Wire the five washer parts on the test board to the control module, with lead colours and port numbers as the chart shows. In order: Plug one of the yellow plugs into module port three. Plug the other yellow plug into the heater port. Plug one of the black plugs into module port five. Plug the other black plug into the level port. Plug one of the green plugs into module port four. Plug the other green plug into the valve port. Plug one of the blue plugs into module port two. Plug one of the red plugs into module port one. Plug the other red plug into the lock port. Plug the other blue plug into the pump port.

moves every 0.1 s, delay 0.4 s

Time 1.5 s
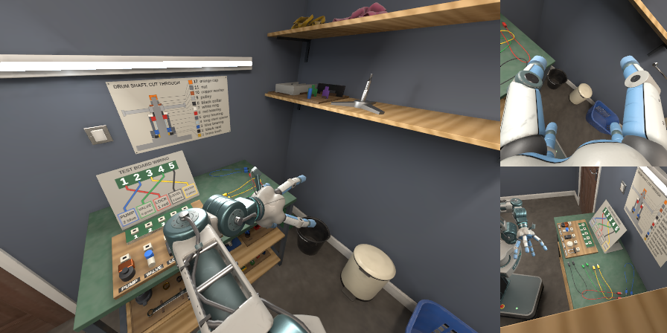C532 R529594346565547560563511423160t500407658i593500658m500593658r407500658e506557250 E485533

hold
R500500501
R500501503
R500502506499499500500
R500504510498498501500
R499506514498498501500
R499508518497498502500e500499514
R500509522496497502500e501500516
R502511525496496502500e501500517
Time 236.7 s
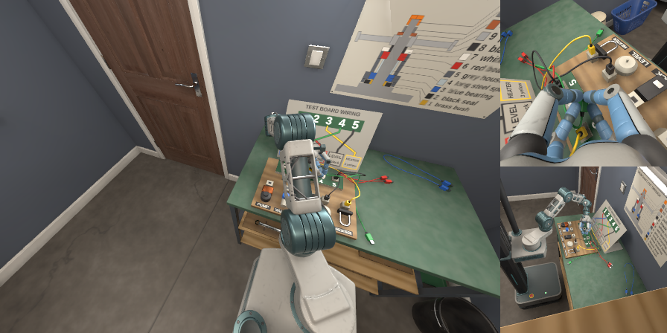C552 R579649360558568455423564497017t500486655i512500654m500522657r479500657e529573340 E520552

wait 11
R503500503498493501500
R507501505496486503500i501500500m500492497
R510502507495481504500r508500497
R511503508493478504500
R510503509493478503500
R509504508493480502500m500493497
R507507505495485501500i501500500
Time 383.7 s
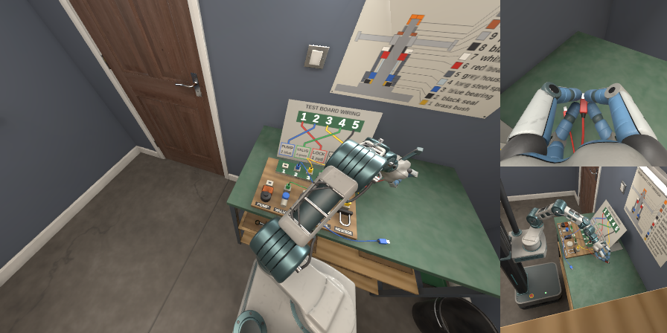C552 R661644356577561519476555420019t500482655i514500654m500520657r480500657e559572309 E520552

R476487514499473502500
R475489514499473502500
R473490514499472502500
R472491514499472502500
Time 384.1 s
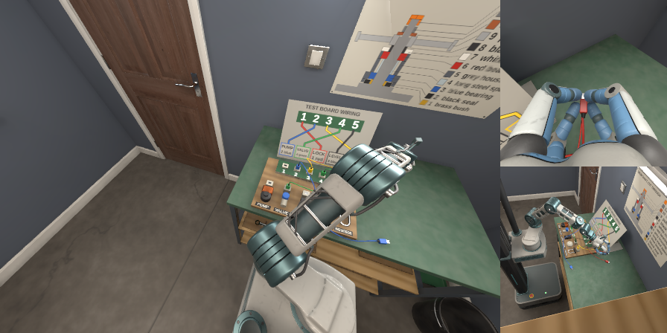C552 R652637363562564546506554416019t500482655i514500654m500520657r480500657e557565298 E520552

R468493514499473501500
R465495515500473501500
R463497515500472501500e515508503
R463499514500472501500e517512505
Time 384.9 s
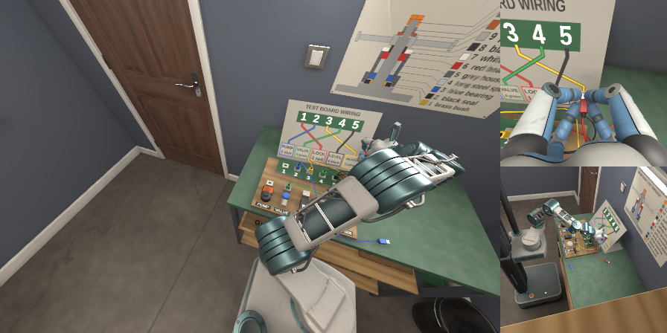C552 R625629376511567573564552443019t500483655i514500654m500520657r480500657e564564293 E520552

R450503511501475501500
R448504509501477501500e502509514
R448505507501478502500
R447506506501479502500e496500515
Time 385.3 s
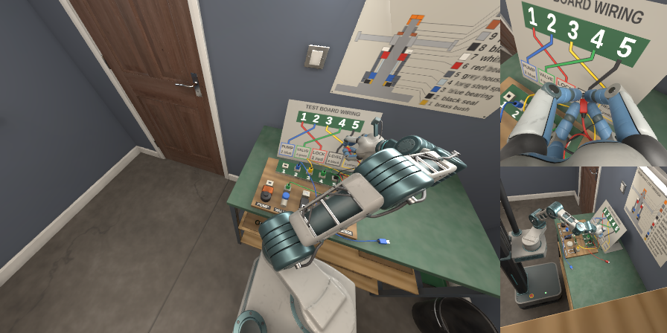C552 R606629382481567571581552472019t500483655i514500654m500520657r480500657e569567298 E520552

R448507506501481501500e493492516
R447506506501483501500e490491516
R447506504500485501500e486494512
R447508503500487501500
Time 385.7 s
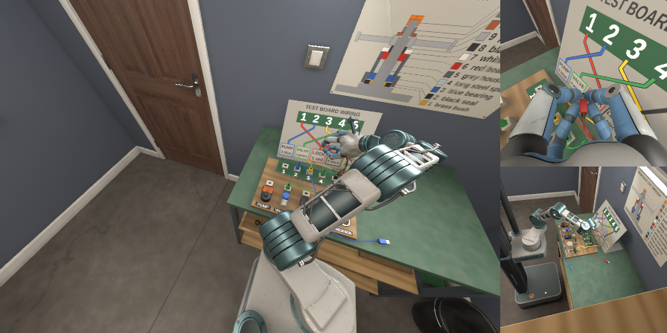C552 R584631386457566562585553502019t500483655i514500654m500520657r480500657e570570304 E520552

R447509503500489500500
R450508503500491500500
R458506502500493500500
R469505501500495500500
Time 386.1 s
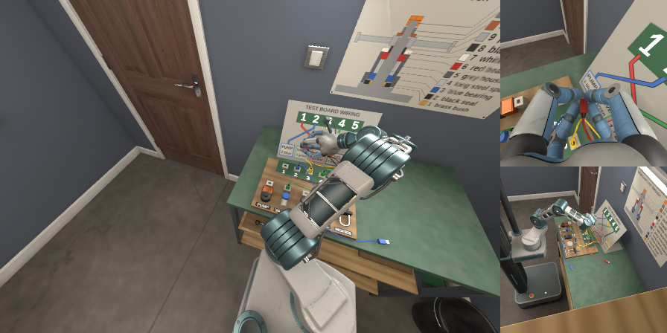C552 R560634387442565550581554524019t500483655i514500654m500520657r480500657e565568309 E520552

R483503500500497500500
R494500500
hold
hold
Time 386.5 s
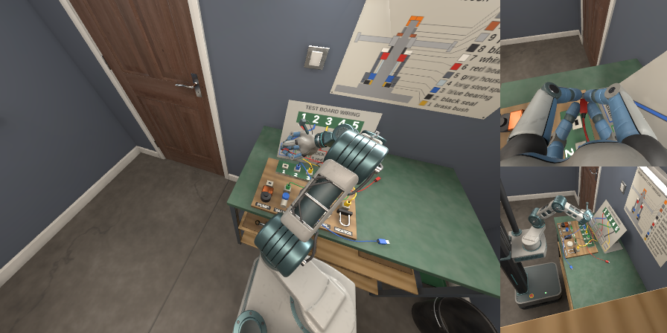C552 R539637388436565541576554535019t500483655i514500654m500520657r480500657e556567312 E520552

R500500500
hold
hold
hold
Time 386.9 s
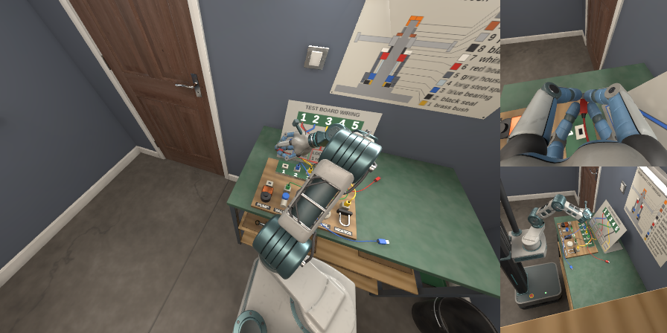C552 R535638388434565539575554538019t500483655i514500654m500520657r480500657e554567313 E520552

R500501499497500493500
R501503498495500486500
R500503496493500480500e468490488
R501504496491500477500
R500504496491500475500
R500504496491500475500
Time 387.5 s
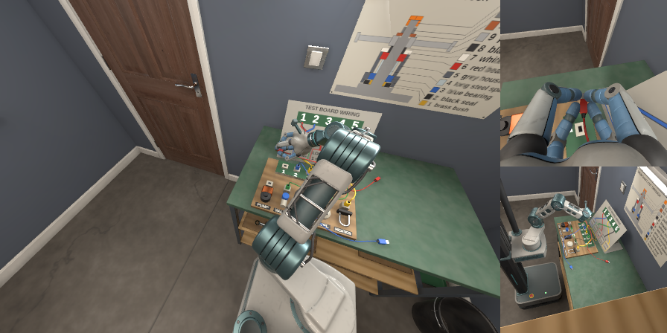C552 R535639388439570537579550536019t500483655i514500654m500520657r480500657e552566312 E520552

R500504496490500475500
R501504497490500475500
R500506497490499474500
R499506496490499474500
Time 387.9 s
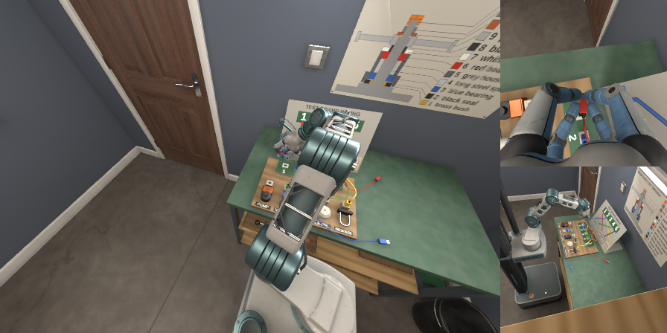C552 R536641386465589528591526532019t500483655i514500654m500520657r480500657e539562308 E520552

R498506496490500474500
R498507497490500474500
R498508497489500474500
R499508497489500474500
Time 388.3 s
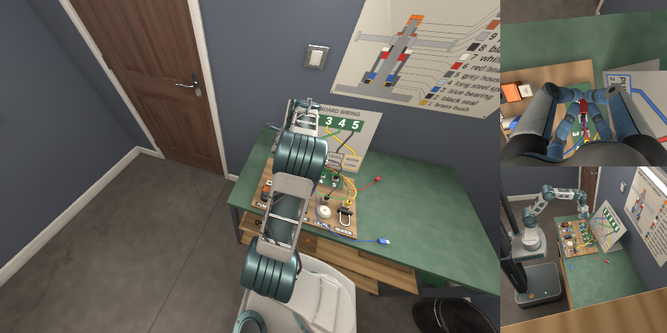C552 R538643384498599514595497532019t500483655i514500654m500520657r480500657e524562307 E520552

R499508497489500475500
R500508496489500476500
R501509496491500481500
R502509495493500486500
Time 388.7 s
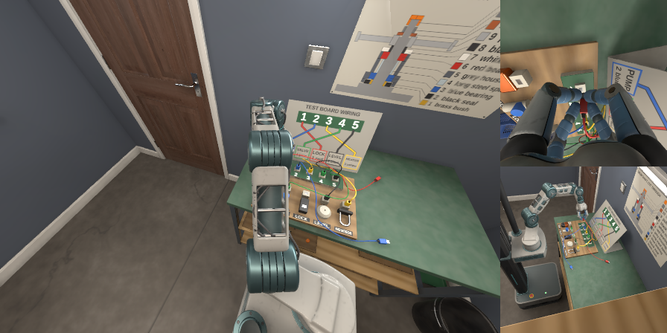C552 R538646383533595500589469535019t500483655i514500654m500520657r480500657e510567316 E520552

R502505496496500492500
hold
hold
hold
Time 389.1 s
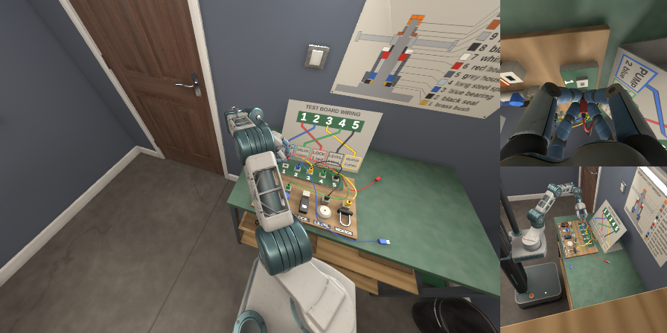C552 R539649381559580488577450540019t500483655i514500654m500520657r480500657e502576330 E520552

hold
hold
hold
hold
hold
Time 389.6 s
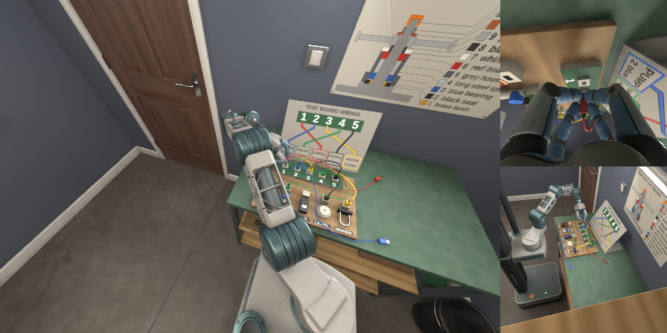C552 R539650381562577487574447542019t500483655i514500654m500520657r480500657e501580334 E520552

hold
hold
hold
hold
hold
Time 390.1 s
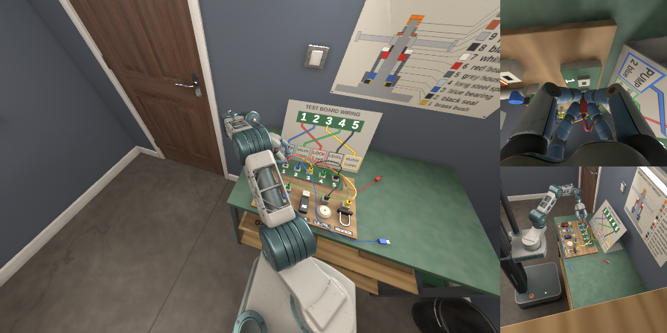C552 R539650381562577487574447542019t500483655i514500654m500520657r480500657e501580334 E520552

hold
hold
hold
hold
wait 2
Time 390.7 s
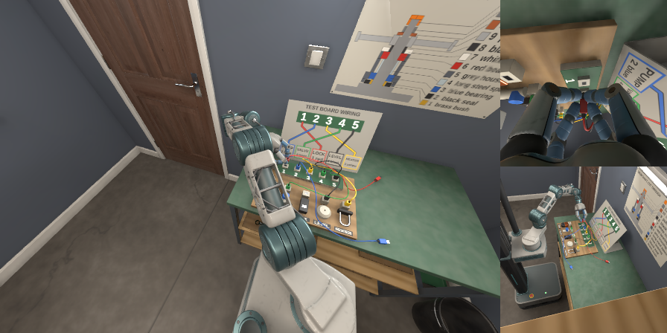C552 R539650381562577487574447542019t500483655i514500654m500520657r480500657e501580334 E520552

hold
hold
hold
hold
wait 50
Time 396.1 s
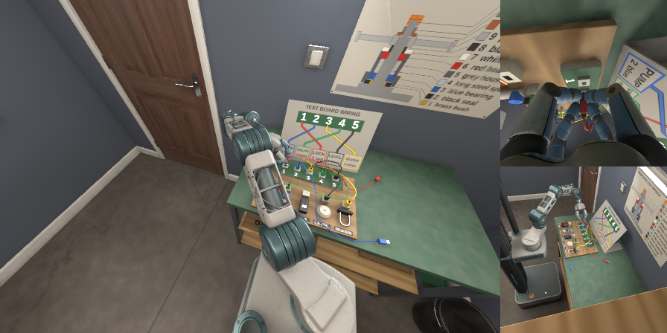C552 R539650381562577487574447542019t500483655i514500654m500520657r480500657e501580334 E520552

hold
hold
hold
hold
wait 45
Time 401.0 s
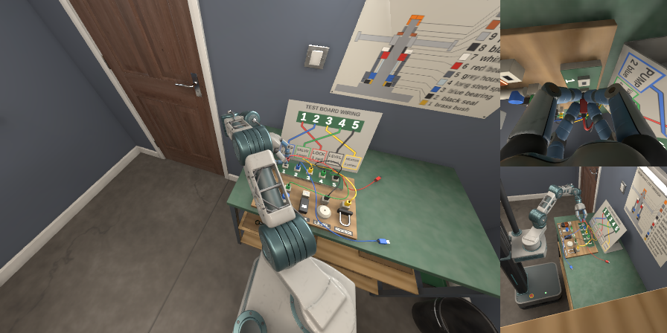C552 R539650381562577487574447542019t500483655i514500654m500520657r480500657e501580334 E520552

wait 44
R503505501498499500500e505500505
R506510501496499501500
R505512502496499501500
R501510502
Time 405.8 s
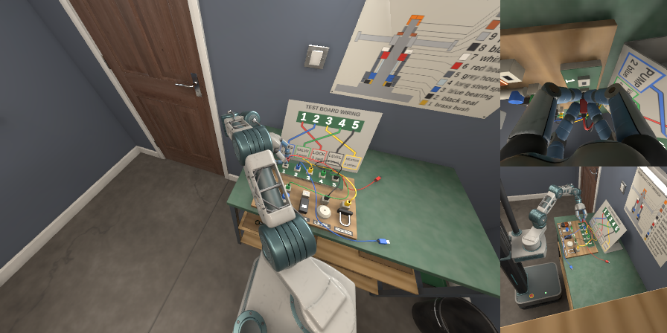C552 R539650381562577487574447542019t500483655i514500654m500520657r480500657e501580334 E520552

R499507501499500500500
R500505501
R500505501
R499505500
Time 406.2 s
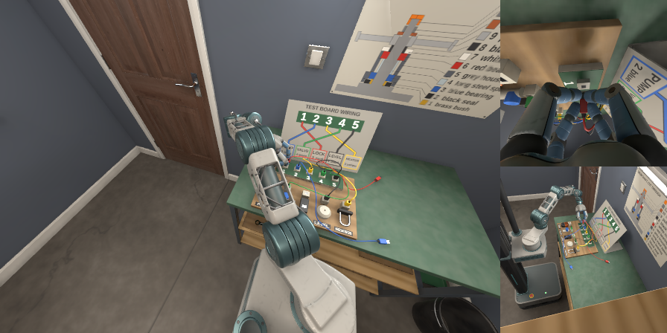C552 R540653381562577484574450545019t500483655i514500654m500520657r480500657e503582336 E520552

R498504500
R498503501
R499503502
hold
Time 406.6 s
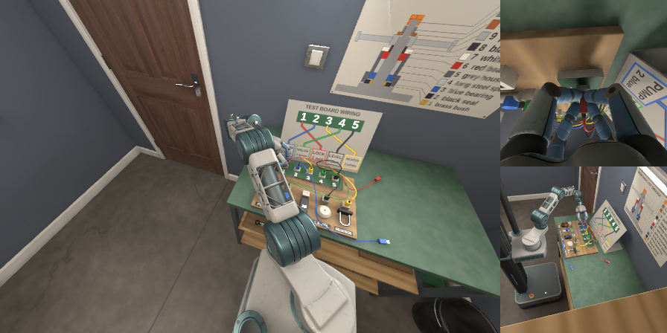C552 R540656382562577483574450545019t500483655i514500654m500520657r480500657e503584337 E520552

hold
hold
R499502501t500505498i493500497m500487494r513500494
Rt500512494i483500490m500476487r524500487
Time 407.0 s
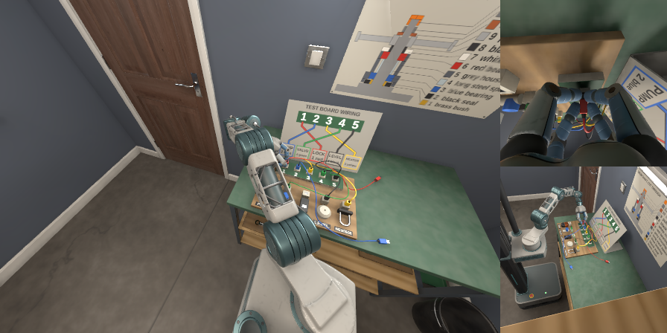C552 R540657382562577483574450545019t500483655i514500654m500520657r480500657e502585338 E520552

R499502501t500516491i477500485m500469481r531500481
R499501501m500470481r530500481
R498502502t500506497i491500494m500478487r523500487
Rt500499500i501500500m500486493r514500493
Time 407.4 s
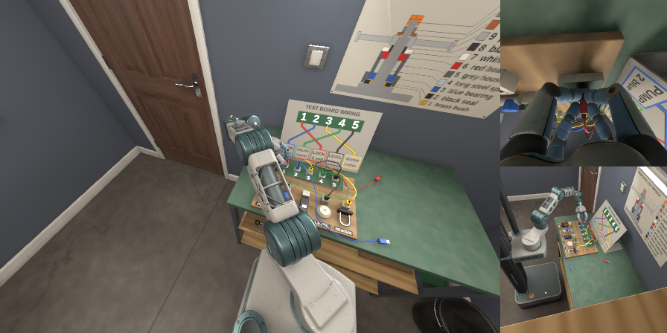C552 R540657382562577483574450545018t500483655i513500654m500520657r480500657e502585338 E520552

Rt500493503i509500504m500495498r505500498
R499501501t500492504i511500505m500498499r503500499
R500502501t500494503i509500504
R500503501t500504498i494500497m500485493r515500493
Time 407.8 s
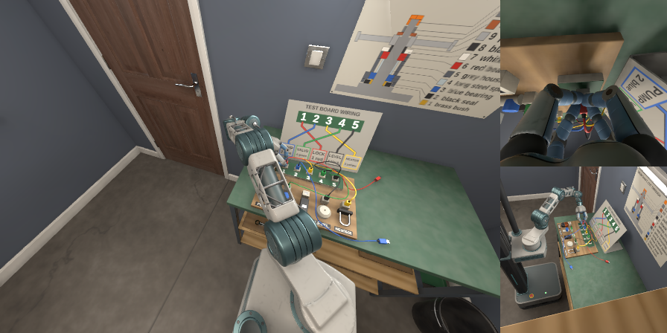C552 R539657382562577483574450545011t500489653i506500651m500519656r481500657e502586339 E520552

R500503501t500514492i480500488m500473485r527500485
R500503501t500518489i475500483m500469480r531500480
R500504501t500512493i482500488m500470481
Rt500505498i493500495m500478487r523500487
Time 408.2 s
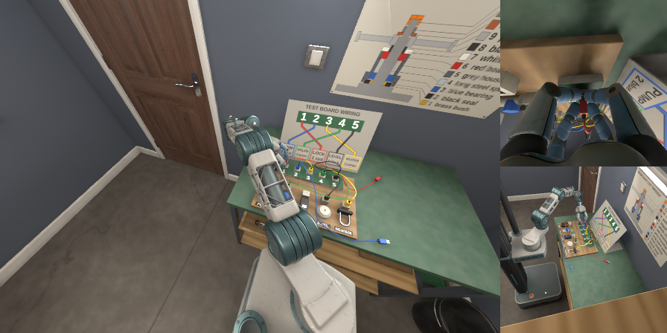C552 R539658382562577483574450545021t500481656i516500655m500521657r479500657e502586339 E520552

Rt500498501i502500501m500486493r514500493
Rt500492504i510500505m500495498r505500498
Rt500491504i512500506m500498499r503500499
Rt500494503m500497499
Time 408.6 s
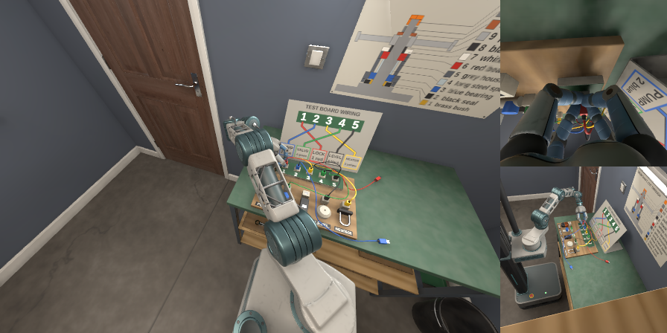C552 R539658382562577483574450545011t500489652i506500649m500518656r481500657e502587339 E520552

Rt500505498i494500497m500485493r515500493
Rt500513493i479500488m500474485r526500485
Rt500517490i474500483m500469480r531500480
Rt500512493i482500488m500470481
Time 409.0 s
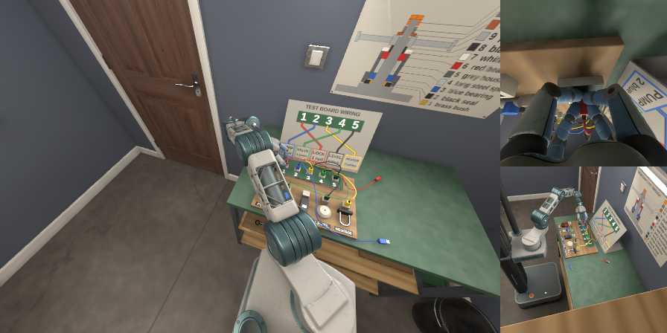C552 R539659383562577483574450545019t500482655i513500653m500520657r480500657e502587339 E520552

Rt500504498i494500496m500478488r522500488
Rt500498502i503500502m500487494r513500494
Rt500492504i511500506m500496499r504500499
Rt500491504i512500505m500498499r503500499
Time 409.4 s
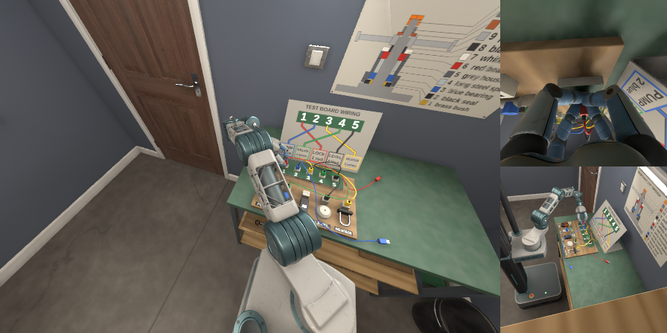C552 R539659383562577483574450545011t500488652i506500650m500519656r481500657e502587339 E520552

Rt500495502i507500503m500494498r506500498
Rt500507496i490500494m500482490r518500490
Rt500515491i477500485m500471482r529500482
Rt500516490i476500484m500469480r531500480
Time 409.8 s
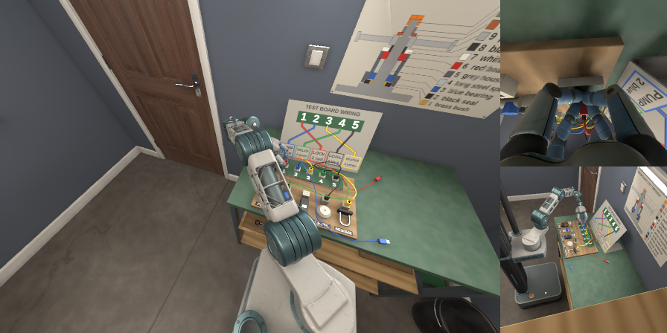C552 R539659383562577483574450545017t500484655i511500653m500520657r480500657e502587339 E520552

Rt500509495i486500491m500472483r528500483
Rt500502499i496500498m500480489r520500489
Rt500496503i505500503m500489495r511500495
Rt500491504i513500506m500498499r502500499
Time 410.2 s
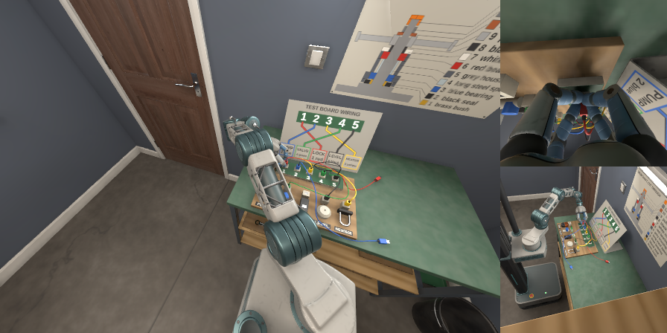C552 R539659382562577483574450545011t500488652i506500649m500519656r481500656e502587339 E520552

Rt500492504r503500499
Rt500498501i504500502m500492497r508500497
Rt500509496i487500493m500479489r521500489
R500502500t500516491i474500484m500469481r531500481
Rr531500481
R500503501499500501500t500507496i488500492m500474484r527500484
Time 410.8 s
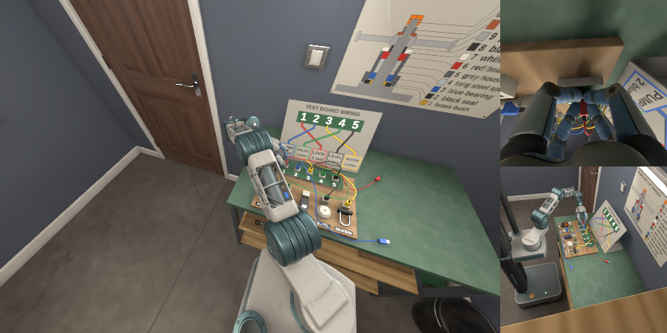C552 R539659383562577483574450545019t500482655i515500654m500520657r479500657e502587338 E520552

Rt500501499i498500498m500482490r518500490
R500504501t500495503i506500503m500491496r510500496
Rt500491504i513500506m500498499r503500499
R500504501t500492504r503500499
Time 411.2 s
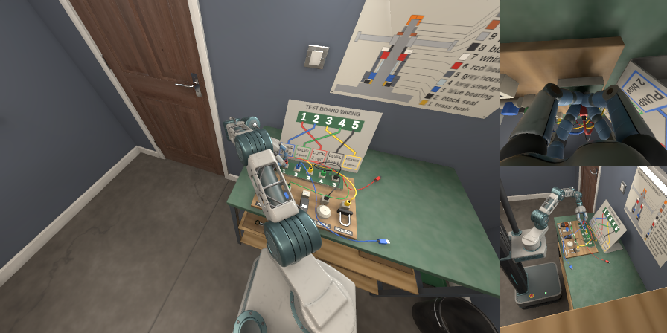C552 R539659383562577483574450545011t500488652i506500649m500518656r481500656e502587338 E520552

Rt500498501i503500502m500492497r508500497
Rt500506497i486500493m500479490r521500489
Rt500514492i474500484m500469481r531500481
R501503501r531500480
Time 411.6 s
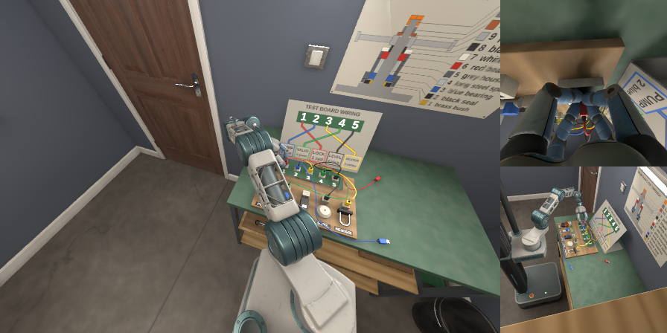C552 R539659383562577483574451545017t500484654i511500652m500520657r480500657e502587339 E520552

Ri485500489r530500481
Ri486500491
hold
Rt500510495
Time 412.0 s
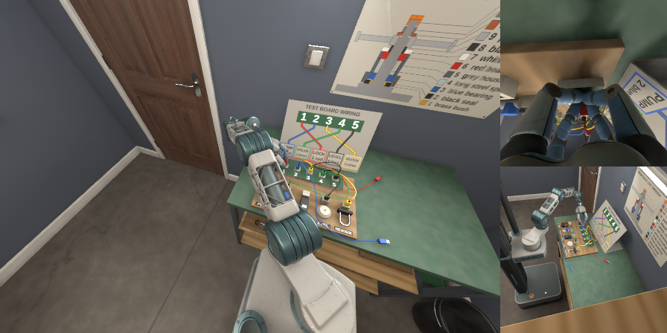C552 R539659383562577483574451545012t500488652i507500650m500519656r481500657e502587339 E520552

Rt500509495
Rt500504498i494500496m500479488r522500488
Rt500498501i502500501m500487494r513500494
Rt500492504i511500505m500496499r504500499
Rt500491504i512500505m500498499r503500499
Rm500497499
Rt500502499i493500496m500484492r516500492
Rt500510494i479500487m500473484r527500484
Rt500513492i475500484m500469481r531500480
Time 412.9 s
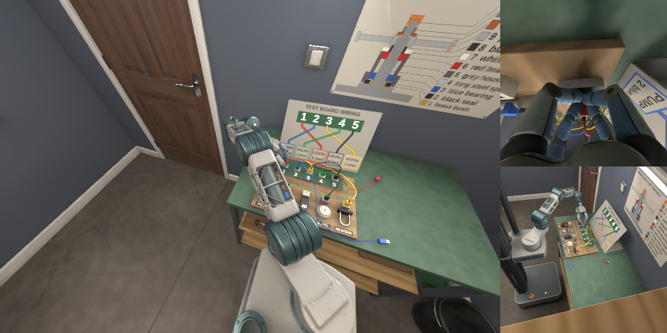C552 R539659383562577483574451545016t500485654i511500652m500520657r480500657e502587339 E520552

Ri482500488r530500481
Ri486500491m500471482
Rt500509495
Rt500510495i486500491
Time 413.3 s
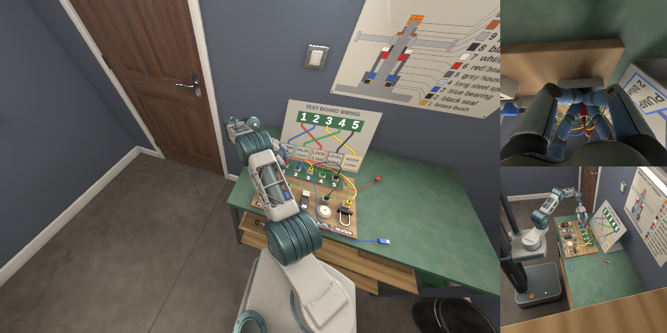C552 R539659383562577483574451545012t500488652i507500650m500519656r481500656e502587339 E520552

hold
Rt500509495
Rt500504498i494500496m500479488r522500488
Rt500498501i502500501m500487494r513500494
Rt500492504i511500505m500497499r504500499
Rt500491504i512500505m500498499r503500499
Rt500495502i507500503m500495498r506500498
Rt500503498i491500495m500482491r518500490
Rt500511493i477500486m500471482r529500482
Rt500512493i477500486m500471482r530500481
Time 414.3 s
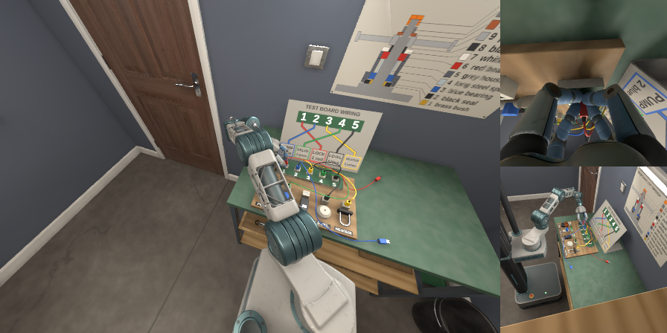C552 R539659383562577483574451545016t500485654i510500652m500520657r480500657e502587339 E520552

Rt500503498i493500495m500481489r519500489
R500500501t500491504i511500504m500498498r503500498
Rt500485506i520500507m500507501r493500501
R502497501501499502500t500487505i518500507m500508501r492500501e505485497
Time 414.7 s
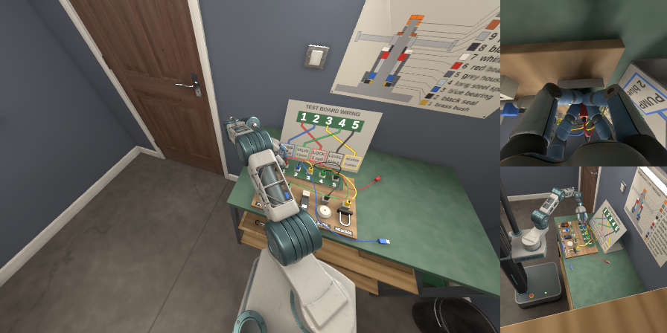C552 R539660383561577483574451545011t500488652i507500650m500518656r481500656e502587339 E520552

R504493500503499510500t500488505m500508502r493500501e517457483
R506490498505499519500t500489504i508500503m500504501
R507487495506499523500t500491504m500501501r499500501
R507486495506499523500t500497501i501500501m500499500r501500500
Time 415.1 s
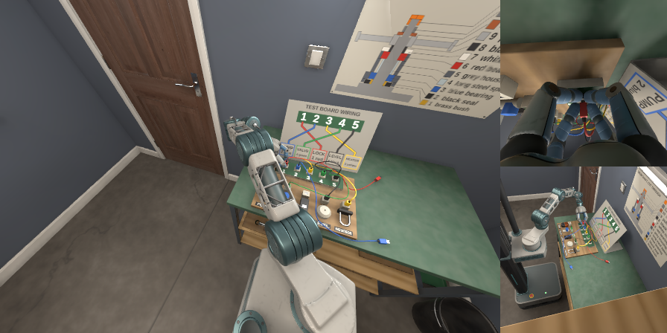C552 R539659383561577483574451546020t500483654i517500654m500522656r478500657e503587339 E520552

R508486496506499524500t500501499
R509486497506499524500t500503499
R509486497507499524500
R508487498506499522500t500508500i492500500m500492500r507500500
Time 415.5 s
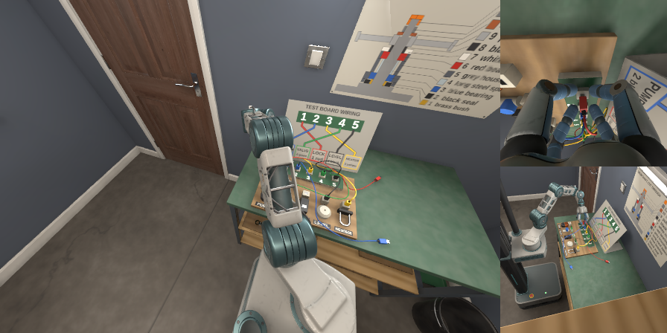C552 R541655382540591489584468544038t500471659i527500657m500527658r472500658e512568330 E520552

R505492498504499514500t500513500i487500500m500488500r512500500
Rt500513500i487500500m500488500r512500500
R500501501t500504498i495500498m500495498r504500498
R501503501t500510495i484500492m500484492r515500493
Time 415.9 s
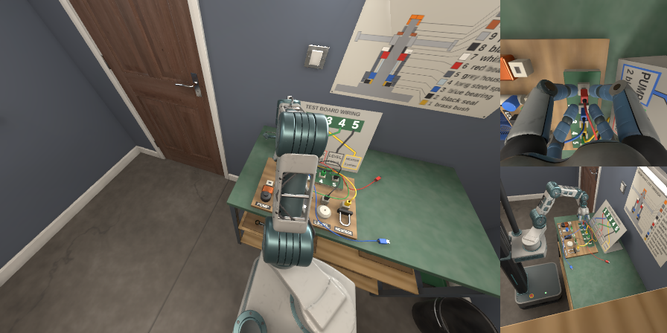C552 R543650381508600498590493544034t500473658i526500658m500526658r473500657e526557318 E520552

R502505500t500504498i494500497m500494497r505500497
R500506500t500511496i486500493m500486493r514500494
R500507500t500508497i489500495m500490495r510500496
R500510500t500504498i494500497m500494497r505500498
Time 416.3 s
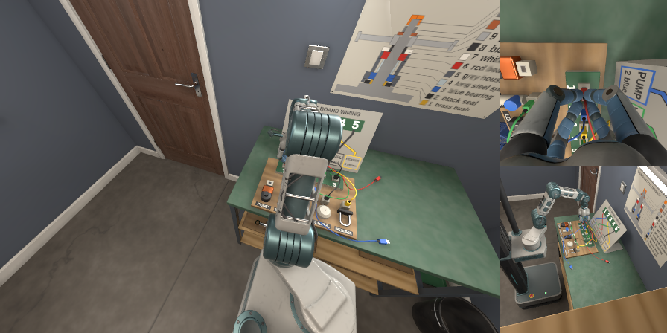C552 R544649381500600501590500544011t500485657i514500657m500515657r484500657e531555315 E520552

R500512500t500504498i493500497m500493497r506500497
R500513499t500505497i492500496m500492496r507500496
Rt500506497i491500496m500491496r508500496
Rt500507497i489500495m500489495r509500496
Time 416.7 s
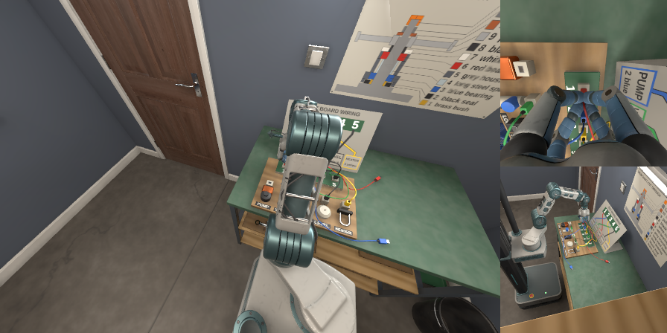C552 R544651381500600501590500544003t500489656i510500655m500511655r489500655e531555316 E520552

R501505499t500508496i488500494m500488494r511500495
R501501499t500507496i489500494m500489494r510500495
R501499499t500499498i498500497m500498497r501500497
R501498499t500487500i514500501m500513501r486500501
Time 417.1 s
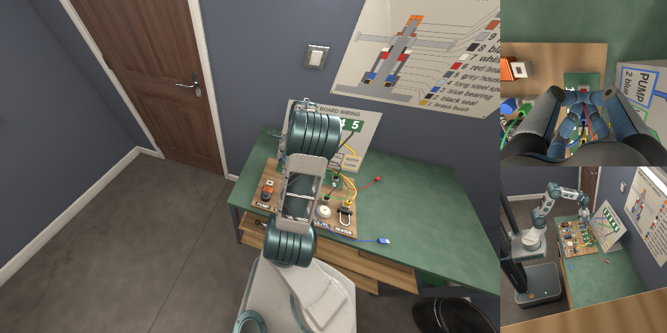C552 R544652381500600502590499544003t500489656i510500655m500511655r489500655e531556317 E520552

R501497500t500481502i523500502m500523502r477500503
R501496500t500478503i525500503m500524503r477500504
R500496500i516500502m500515502r485500502
R500497500
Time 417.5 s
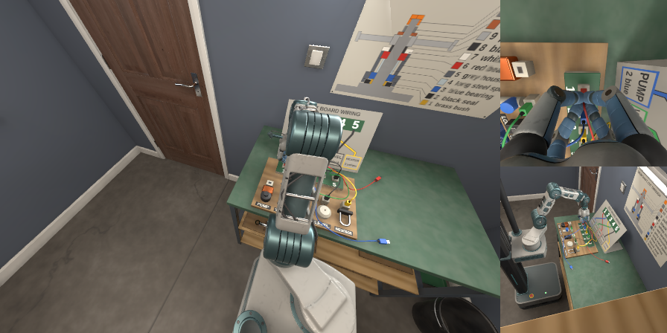C552 R544651381500600501590500544003t500490655i510500655m500511655r489500654e531555316 E520552

R500498500i502500500r498500500
hold
hold
R500481500
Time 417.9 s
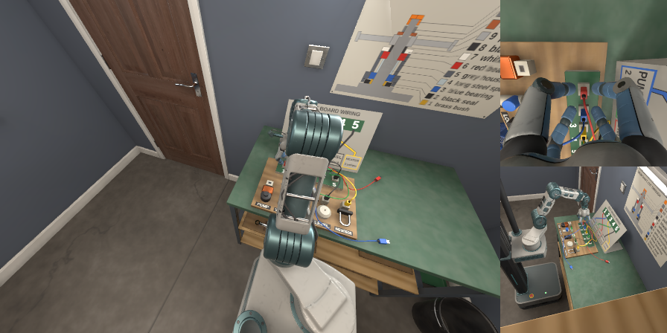C552 R544650380500600501590500544048t500467658i534500658m500534657r466500658e531555315 E520552

R500463500500501500500
R500458500501505498500
R501462499502510497500
R503461499503516495500
R510460498505520493500
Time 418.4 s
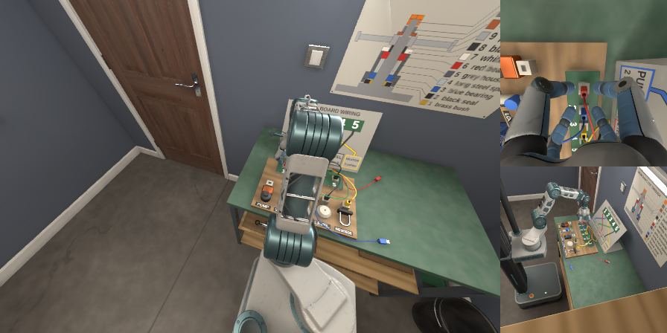C552 R544647380500600501590500544050t500466658i535500657m500534658r465500658e531554314 E520552

R524471495507523492500
R538484491508524492500
R548494489508525493500
R550500489509525493500
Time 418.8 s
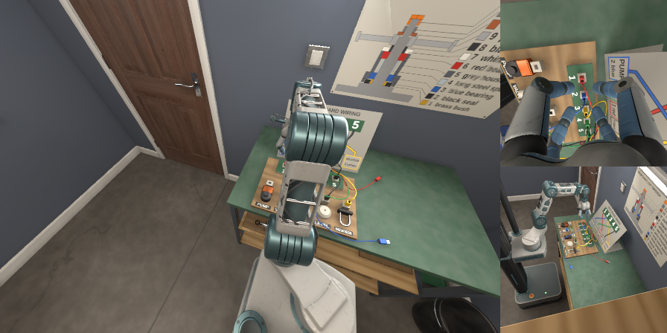C552 R545629380505600504595494531050t500466658i535500657m500535658r465500658e529551308 E520552

R550503489510524493500e502499491
R550503489511524494500
R550502489512524494500
R551503490514523494500
